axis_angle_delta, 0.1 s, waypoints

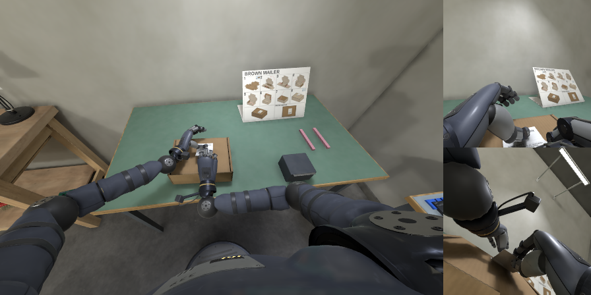R 510 -29 951, 88 -15 -45, 45 -8 89, 0, tips 15 42 124, 21 53 125, 4 53 125, -12 49 121, -28 49 110. L 614 -45 948, 31 -79 -53, -84 4 -54, 60, tips 15 -9 125, 21 -84 125, 4 -85 125, -12 -85 122, -27 -84 111. Base. Head -13 51. Camera 124 -18 1477, 61 -14 -78, -23 -97 0

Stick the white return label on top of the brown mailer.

right position: 0.0 0.0 0.0; thumb: 0.1 1.0 -0.3; index: 0.0 -0.7 -0.2; middle: -0.1 -0.2 -0.1; ring: 0.0 -0.1 -0.1; little: 0.0 0.0 0.0
left position: -0.1 0.1 -1.0; rotation: -0.49 0.87 -0.02 0.8; gripper: 6.1; thumb: 0.0 0.0 0.0; middle: 0.0 0.0 0.0; ring: 0.0 0.0 0.0; little: -0.1 -0.3 -0.1
base: 0.0 0.0 0.0
head: 0.6 -0.1
